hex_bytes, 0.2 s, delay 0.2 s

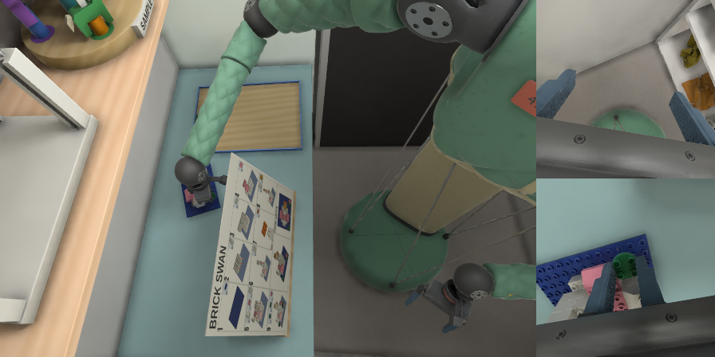R -310 984 385, 0 100 2, 21 2 -98, 24. L 372 1060 -1, -32 86 -39, -78 0 63, 110. Base. Camera 1049, -10 91 41, 99 11 0

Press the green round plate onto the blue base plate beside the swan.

80180885B800800800FF6800800800800800800000801800803
